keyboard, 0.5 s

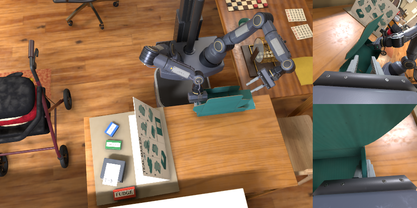R 288 1699 700, 8 82 -57, -99 0 -14, 9. L 561 1496 757, -77 56 -29, -55 -37 75, 36. Base. Camera 2575, 2 92 40, 100 -2 0

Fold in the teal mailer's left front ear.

R> a1 x3 L> a6 f56 w69 i21 q23 l13 x36
